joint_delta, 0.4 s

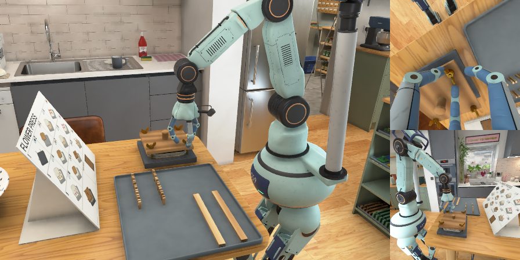R joints 4 4 121 1 48 -36, 367 -23 1036, 0 0 -100, 85 53 0, 43, tips 0 -30 147, 26 15 147, -26 15 147. Torso joints 287. Base. Camera 654 996 1545, -28 -87 -40, -96 29 2

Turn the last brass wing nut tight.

R489485520496493315492t500500500i495497500m505497500 B500500500
